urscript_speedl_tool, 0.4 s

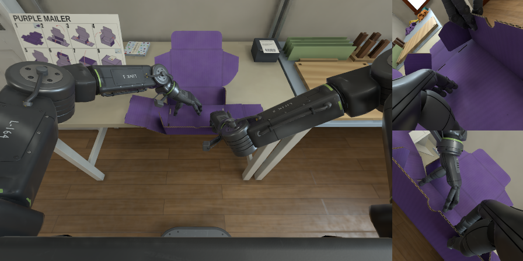R 62 491 344, -5 97 23, -21 -24 95, 0, tips 13 35 105, 18 45 106, 3 43 104, -10 41 102, -22 38 92. L -36 534 449, 0 100 0, -100 0 -7, 81, tips 13 10 103, 18 -88 105, 4 -89 105, -10 -90 103, -23 -85 87. Base. Head 0 55. Camera 1372, 0 83 56, 100 0 0

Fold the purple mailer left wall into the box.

speedl(in_tool([0.001, -0.001, -0.001, 0.00, 0.00, 0.00]), a=5) # right
rq_move(255) # right
set_thumb([0.000, 0.000, 0.000]) # right
set_index([0.000, 0.000, 0.000]) # right
set_middle([0.000, 0.000, 0.000]) # right
set_ring([0.000, 0.000, 0.000]) # right
set_little([0.000, 0.000, 0.000]) # right
speedl(in_tool([0.000, 0.000, 0.018, 0.00, 0.00, 0.00]), a=5) # left
rq_move(0) # left
set_thumb([0.000, 0.000, 0.000]) # left
set_index([0.000, 0.000, 0.000]) # left
set_middle([0.000, 0.000, 0.000]) # left
set_ring([0.000, 0.000, 0.000]) # left
set_little([0.000, 0.000, 0.000]) # left
set_base([0.000, 0.000, 0.000])
set_head([0.00, 0.00])
